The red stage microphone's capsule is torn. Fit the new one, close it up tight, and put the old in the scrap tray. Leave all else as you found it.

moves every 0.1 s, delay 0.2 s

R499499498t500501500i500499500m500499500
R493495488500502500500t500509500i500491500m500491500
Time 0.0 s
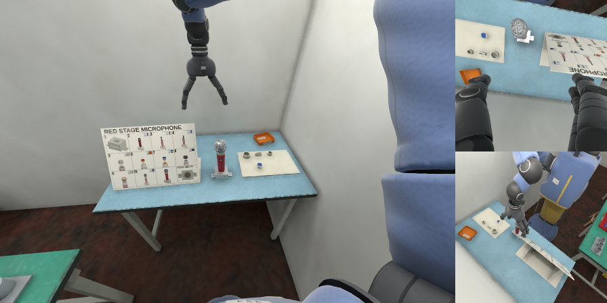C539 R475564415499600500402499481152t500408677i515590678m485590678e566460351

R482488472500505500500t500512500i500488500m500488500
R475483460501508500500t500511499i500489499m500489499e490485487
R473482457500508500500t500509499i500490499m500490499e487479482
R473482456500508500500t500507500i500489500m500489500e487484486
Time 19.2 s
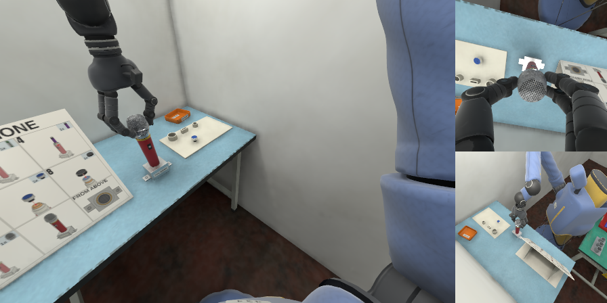C539 R435554350500600499467499405046t500466676i515534678m485534678e543441332

R499498499500450500500
R498498498500448500500
R498498499500448500500e495488480
R499499499500447500500
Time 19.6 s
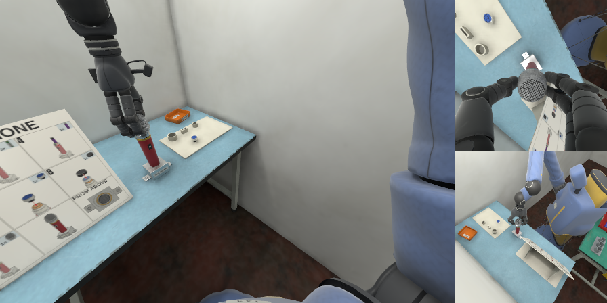C539 R434554350500600500541500409046t500466676i515534678m485534678e542436324

R500498498500447500500
R500498498500447500500e493488479
R499499498500447500500
R499499498500447499500
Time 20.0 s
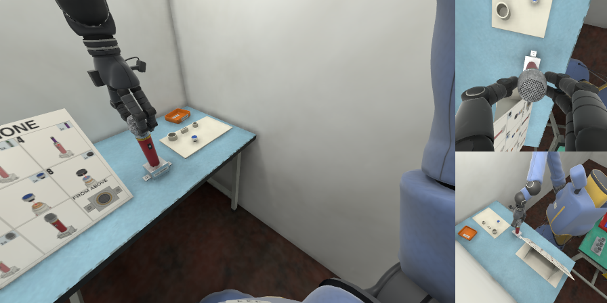C539 R434554350500600500594500465046t500466676i515534678m485534678e539430314

R500498499500447499500e489490476
R500499499500447500500
R500498499500447500500
R500498499500448499500e486491476
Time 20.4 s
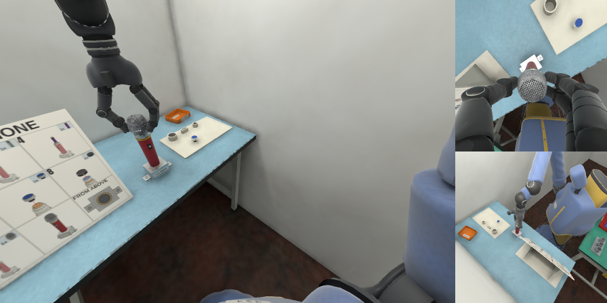C539 R434554350500600500591500542046t500466676i515534678m485534678e536425305

R500499499500447499500
R500499499500452499500
R500499499501471500500
hold
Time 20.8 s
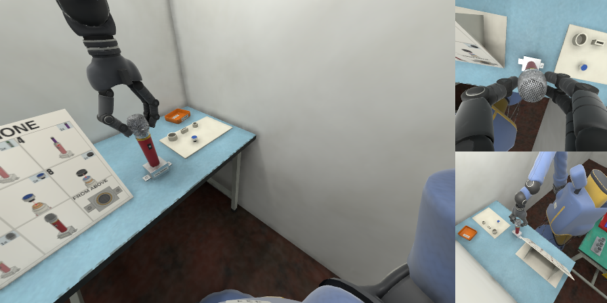C539 R435554350500600499535501594046t500466676i515534678m485534678e531422295

hold
hold
Rt500513497i500489498m500489498
Rt500504499i500497499m500497499e500502505
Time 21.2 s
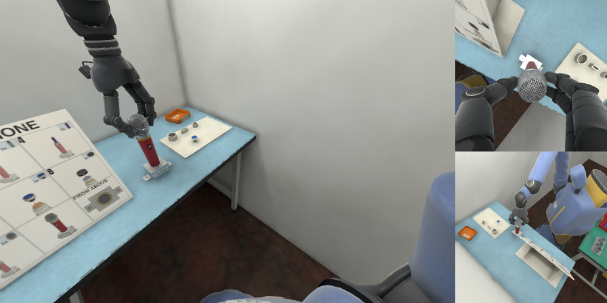C539 R434554350500600500519501598046t500466676i515534678m485534678e531422294

Rt500499500i500501500m500501500
R499499500500503500500t500498500i500502500m500502500
R499499499500512500500t500497500i500503500m500503500
R499499499501524499500t500496500i500504500m500504500
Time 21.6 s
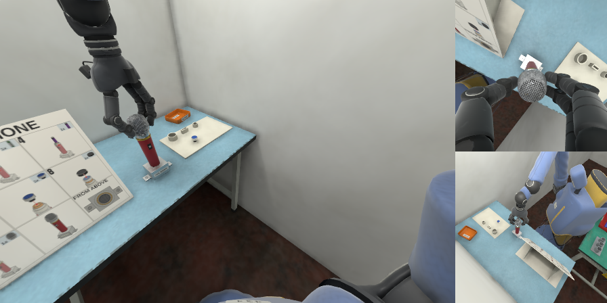C539 R435554350500600500520501598049t500464676i515535678m485535678e532422296

R499499499501537499500t500492500i500507500m500507500
R499499499501548500500t500494500
R499499499500552501500
R499499499500553500500e508510524
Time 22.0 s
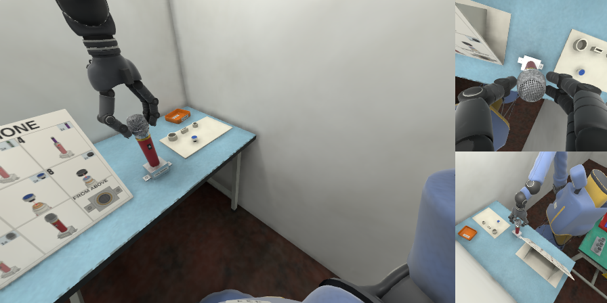C539 R434554350500600500558500581060t500458676i515540678m485540678e535424302

R499499499500553500500
R498499499501553500500
R499499500501553500500e505512523
R499499500500553500500
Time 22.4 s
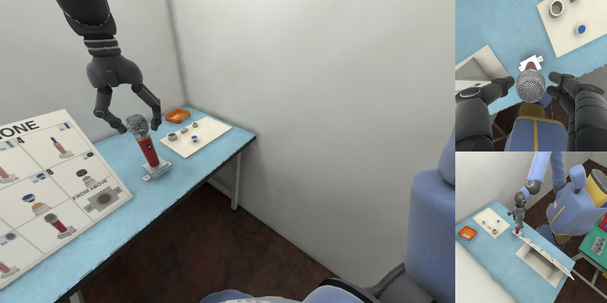C539 R434554350500600500599501515064t500456676i515543678m485543678e539429313

R499499498500553500500
R500500499500553500500e503514521
R500499499500553500500
R500499499500552499500
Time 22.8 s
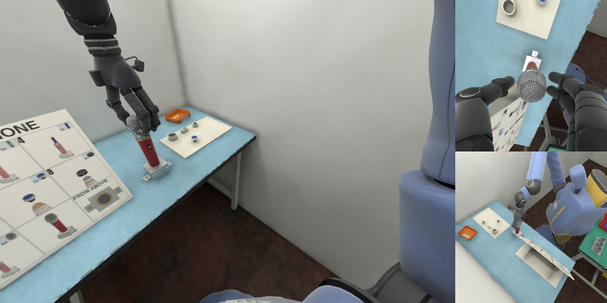C539 R434554350499600500580500440064t500456676i515543678m485543678e542434322

R500499499500551499500e500513519
R499500499500550500500
R499499499500550500500e502514518
R500499499500550500500
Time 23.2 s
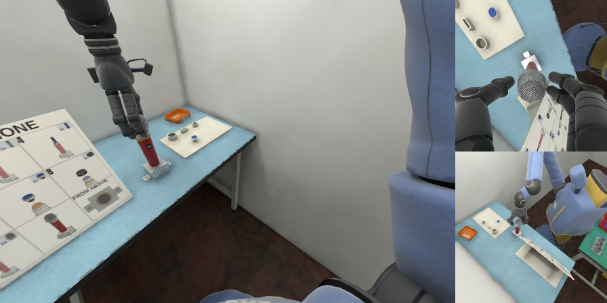C539 R435554350500600500515500401064t500456676i515543678m485543678e544440331

R500499498501551500500
R500500498500551499500e499513516
R499500498500550499500
R499499498500550500500
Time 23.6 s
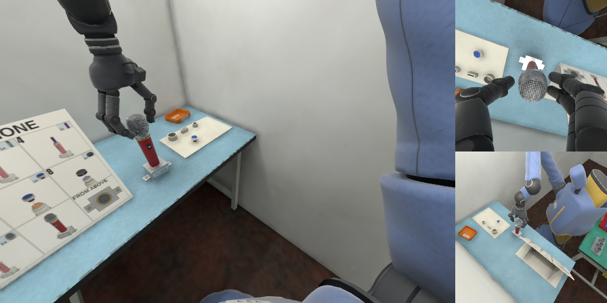C539 R435554350499600500443500418065t500456676i515543678m485543678e545446338

R500500498500551500500e501515515
R500499499500550500500
R499499498501549500500
R499499498500543500500e499511511
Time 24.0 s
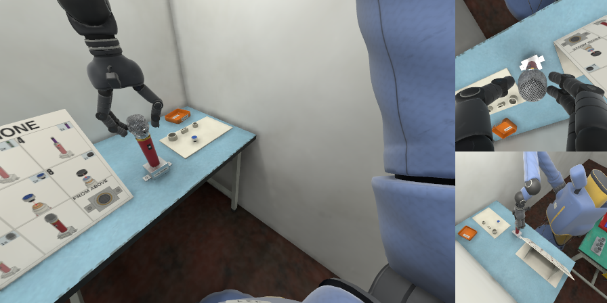C539 R435554350500600500402500479065t500456676i515543678m485543678e545452344

R499500498500524500500
R499499498500508500500
hold
hold
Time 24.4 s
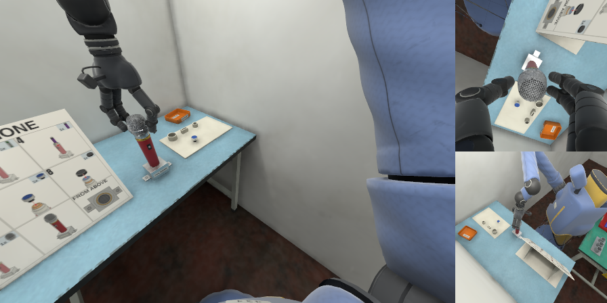C539 R435554349500600500404500528065t500456676i515543678m485543678e545454347

Rt500505500i500495500m500495500e499497497
R499499499500499500500
R500498499i500495500e500495495
Rt500504500i500495500m500495500e500497497
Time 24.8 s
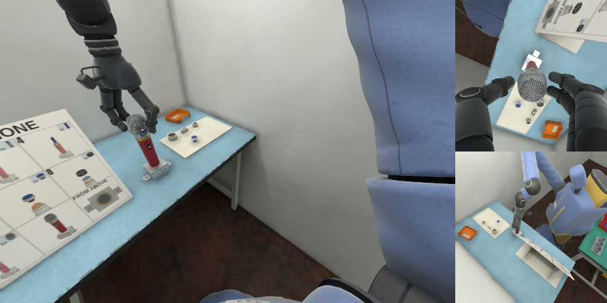C539 R435554349500600500404500528061t500458676i515541678m485541678e545453346

Rt500504500i500495500m500495500
R499500499500497500500t500504500i500495500
R499500499500488500500t500504500i500495500m500495500
R499499499500476500500t500499500i500500499m500495500
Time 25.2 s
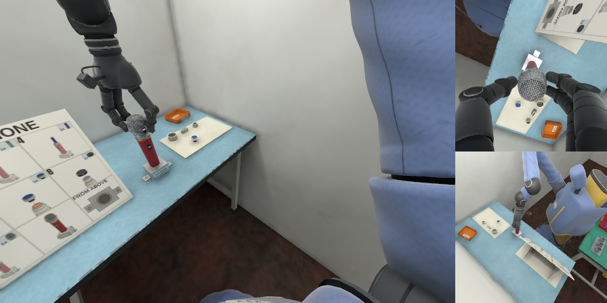C539 R435554350500600500404500527050t500463676i515536678m485536678e545452345

R499499499500463500500t500506499i500495499m500496499e499491491
R499499499500454499500t500514497i500489498m500491498
R500499499501450499500t500521494i500484496m500487496
R499499500500449500500e499488486
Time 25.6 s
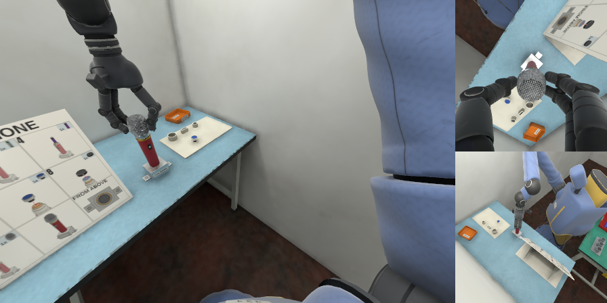C539 R435554350500600499401500485048t500463676i515535678m485533678e544449341

R499499500500449500500t500520494i500483496m500485496
R499499499500450500500e498487484
R499499499500450500500
R499498499500449500500
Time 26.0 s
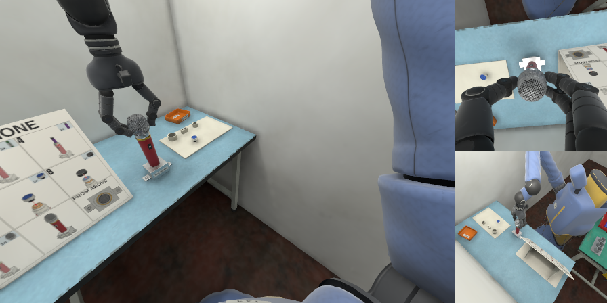C539 R435554350500600500438500421046t500465676i515534678m485533678e544443334

R499499499500449500500e496487482
R498499499500449500500
R498499499500449500500
R499499499500448500500e494487481
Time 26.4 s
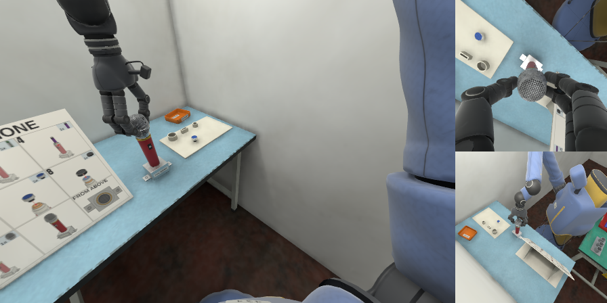C539 R435554350500600499509499400046t500465676i515534678m485533678e543437326

R499499499500448500500
R499499498500447500500
R499499498500447500500e493489478
R499499498500447500500
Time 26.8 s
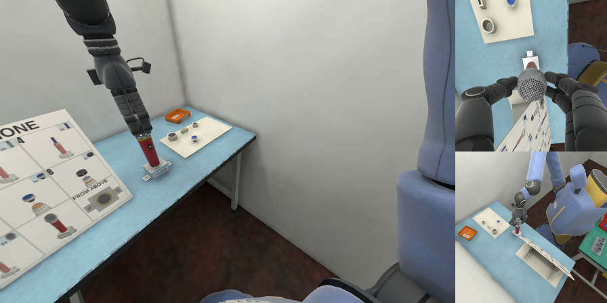C539 R434554350500600500576500435046t500465676i515534678m485533678e540432318

R499499498500447500500
R500499499500447500500e491489478
R500499499500447500500
R500499498500447500500
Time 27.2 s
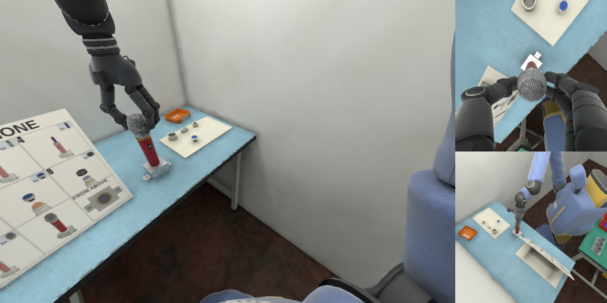C539 R434553350500600500600500509046t500465676i515534678m485533678e537426307

R500499499500447499500
R500499499500447499500e485492475
R499499499500447500500
R500499499500457500500
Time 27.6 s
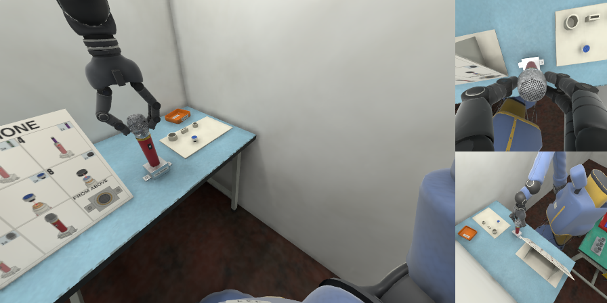C539 R434554350500600500564500577045t500465676i515534678m485533678e532423297

R500499499501477500500
hold
hold
Rt500516496i500487497m500488497
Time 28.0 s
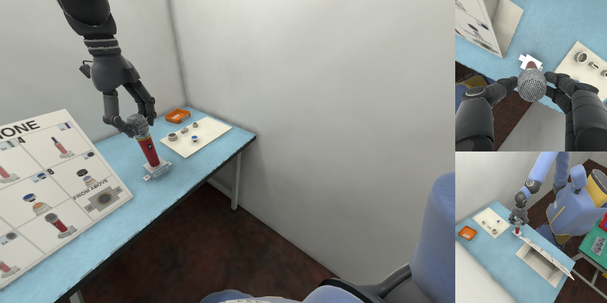C539 R435554350500600500518500598045t500465676i515534678m485533678e530421292

Rt500506499i500495499m500495499e501503506
R499499499500501499500t500499500i500501500m500501500
R499499499500503499500t500498500i500502500m500502500
R499499499501512500500t500497500i500503500m500503500
